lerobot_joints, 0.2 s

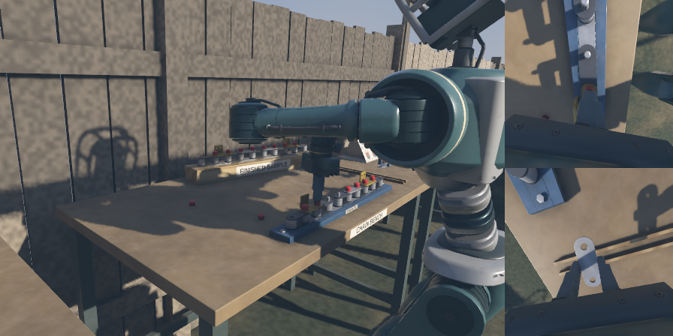R joints 76 85 -86 84 -91 80 -87, 387 -562 76, 0 -1 -100, 100 -7 0, 29. L joints 84 24 -96 118 -98 85 -11, 338 36 81, 1 -1 -100, -96 27 -1, 0. Torso joints 421. Base. Camera -187 912 417, 65 -72 -25, -74 -67 3
{"right_j1.pos": 75.9, "right_j2.pos": 85.2, "right_j3.pos": -86.1, "right_j4.pos": 84.3, "right_j5.pos": -90.6, "right_j6.pos": 80.2, "right_j7.pos": -86.6, "right_grip.pos": 26, "left_j1.pos": 84.4, "left_j2.pos": 24.2, "left_j3.pos": -95.7, "left_j4.pos": 117.6, "left_j5.pos": -98.5, "left_j6.pos": 84.7, "left_j7.pos": -11.4, "left_grip.pos": 0, "t1.pos": 420.7, "forward.pos": 0.0, "left.pos": 0.0, "turn_left.pos": 0.0}

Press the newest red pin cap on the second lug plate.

{"right_j1.pos": 77.9, "right_j2.pos": 85.5, "right_j3.pos": -83.2, "right_j4.pos": 93.7, "right_j5.pos": -91.0, "right_j6.pos": 85.7, "right_j7.pos": -78.1, "right_grip.pos": 0, "left_j1.pos": 82.9, "left_j2.pos": 24.0, "left_j3.pos": -97.1, "left_j4.pos": 116.5, "left_j5.pos": -100.0, "left_j6.pos": 83.4, "left_j7.pos": -12.0, "left_grip.pos": 0, "t1.pos": 419.0, "forward.pos": 0.1, "left.pos": -0.1, "turn_left.pos": 0.0}
